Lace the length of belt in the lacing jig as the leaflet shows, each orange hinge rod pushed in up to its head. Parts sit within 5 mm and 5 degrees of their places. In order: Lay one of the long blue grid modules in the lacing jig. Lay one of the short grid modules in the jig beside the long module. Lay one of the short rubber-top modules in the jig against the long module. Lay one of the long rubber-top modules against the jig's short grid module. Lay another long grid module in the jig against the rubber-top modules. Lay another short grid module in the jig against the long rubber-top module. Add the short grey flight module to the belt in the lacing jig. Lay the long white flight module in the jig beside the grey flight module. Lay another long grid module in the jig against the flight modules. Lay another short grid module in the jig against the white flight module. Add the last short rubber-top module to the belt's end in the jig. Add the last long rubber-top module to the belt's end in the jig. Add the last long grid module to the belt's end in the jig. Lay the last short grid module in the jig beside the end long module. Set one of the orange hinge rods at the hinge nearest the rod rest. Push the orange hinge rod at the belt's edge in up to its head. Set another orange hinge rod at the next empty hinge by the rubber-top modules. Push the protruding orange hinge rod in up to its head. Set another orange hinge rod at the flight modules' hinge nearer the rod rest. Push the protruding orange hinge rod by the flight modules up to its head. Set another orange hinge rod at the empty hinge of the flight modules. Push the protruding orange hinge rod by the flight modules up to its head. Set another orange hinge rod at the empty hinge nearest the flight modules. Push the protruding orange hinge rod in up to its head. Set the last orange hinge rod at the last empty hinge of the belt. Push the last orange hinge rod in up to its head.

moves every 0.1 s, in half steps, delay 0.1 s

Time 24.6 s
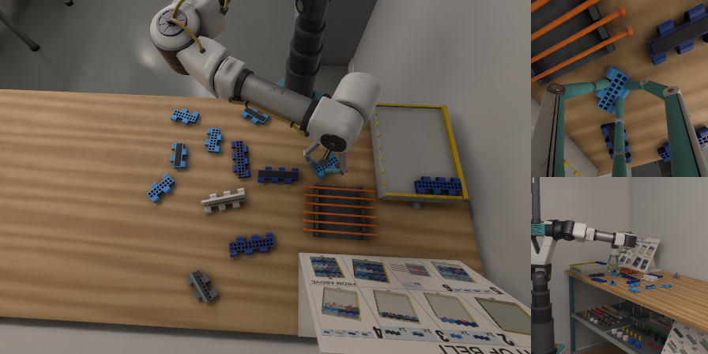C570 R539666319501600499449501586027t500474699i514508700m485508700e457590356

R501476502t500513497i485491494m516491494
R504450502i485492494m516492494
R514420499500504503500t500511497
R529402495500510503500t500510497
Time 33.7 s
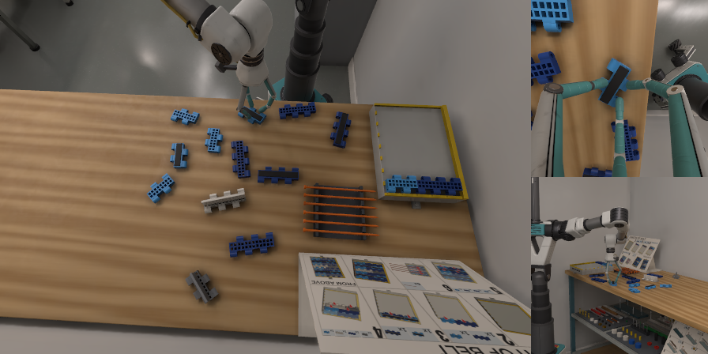C570 R488664366499600499557502582032t500471699i517510698m483510699e420551404

R500482503
R500468500502500496500m500501500
R501458502
R502466503
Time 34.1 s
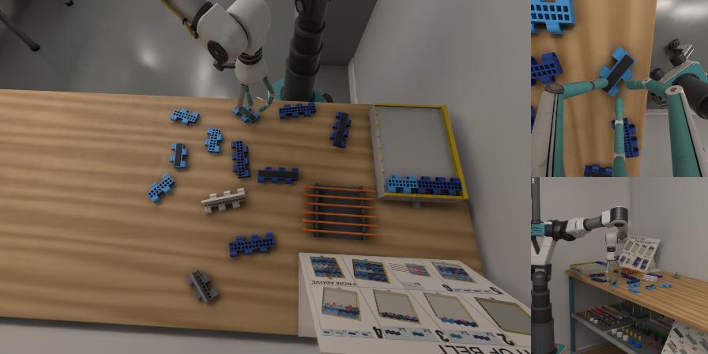C570 R488662366500600500557501582033t500471700i517510699m482510700e419550406

hold
Rm500499500
hold
R501496502
R502492503498500501500
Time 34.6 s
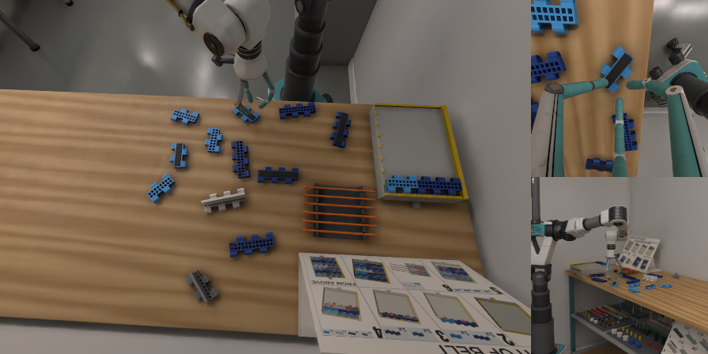C570 R488658366500600500557500582033t500471700i517510699m482510700e419548409

R502490503
hold
R501494502
hold
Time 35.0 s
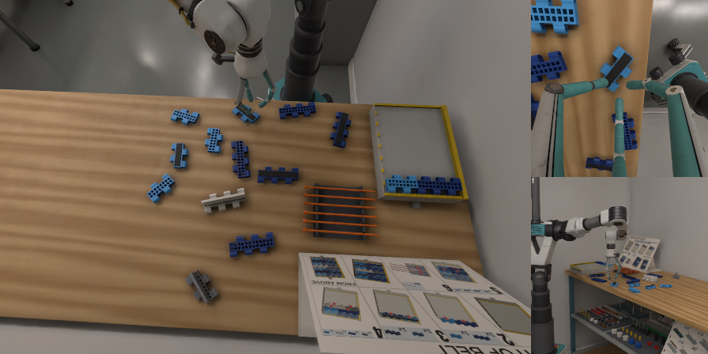C570 R488658366500600499557501582033t500471700i517510699m482510700e419548409

hold
hold
R481498508501514502500
R462502513501526502500
R456518515500528500500
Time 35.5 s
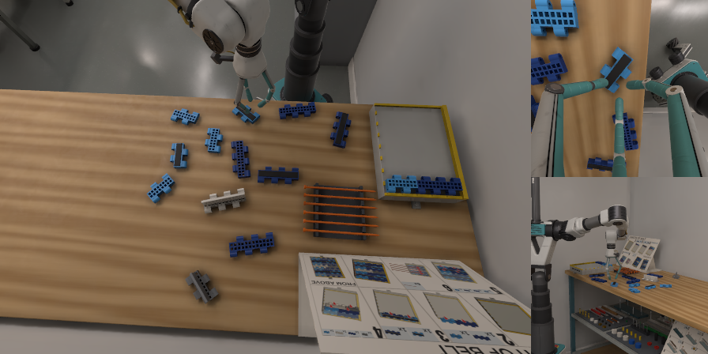C570 R487657366500600499558501582033t500471700i517510699m482510700e419548410

R469538512500520500500
R485548507500510500500
R495544504
R500528503
